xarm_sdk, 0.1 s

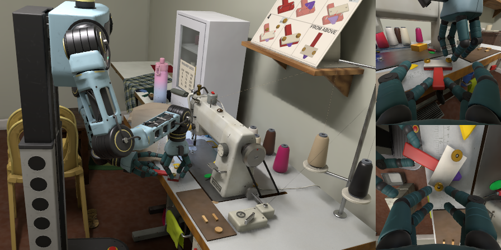R 367 -114 41, 1 -5 -100, 98 20 0, 22, tips 19 -19 131, 19 19 131, -19 19 131, -19 -19 131. L 302 -43 25, 95 -29 -8, -30 -96 0, 112, tips 19 70 129, 19 -59 132, -19 -17 131, -19 18 131. Base. Camera 178 -1288 738, 17 90 -39, 99 -15 8
right.set_servo_cartesian([366.9, -113.8, 41.2, 179.8, 2.9, 101.8])
right.set_gripper_position(168)
right.move_thumb(18.8, -19.1, 131.1)
right.move_index(18.6, 19.2, 131.1)
right.move_middle(-18.6, 19.2, 130.9)
right.move_ring(-18.6, -18.6, 130.7)
left.set_servo_cartesian([302.3, -43.5, 24.5, -179.5, -85.2, -17.7])
left.set_gripper_position(850)
left.move_thumb(18.6, 70.4, 129.1)
left.move_index(18.6, -59.0, 131.8)
left.move_middle(-18.6, -17.4, 130.6)
left.move_ring(-18.6, 17.7, 130.9)
base.move(0.0, 0.0, 0.0)

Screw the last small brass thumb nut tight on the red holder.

right.set_servo_cartesian([376.4, -108.6, 41.7, 179.9, 2.9, 137.3])
right.set_gripper_position(170)
right.move_thumb(19.0, -19.9, 130.5)
right.move_index(18.6, 19.1, 131.2)
right.move_middle(-18.6, 19.6, 130.8)
right.move_ring(-18.6, -18.7, 130.6)
left.set_servo_cartesian([302.2, -43.4, 24.6, -179.0, -85.2, -18.2])
left.set_gripper_position(848)
left.move_thumb(18.6, 69.9, 129.2)
left.move_index(18.6, -58.0, 131.9)
left.move_middle(-18.6, -4.3, 125.8)
left.move_ring(-18.6, 4.2, 125.9)
base.move(-0.1, -0.1, 0.0)
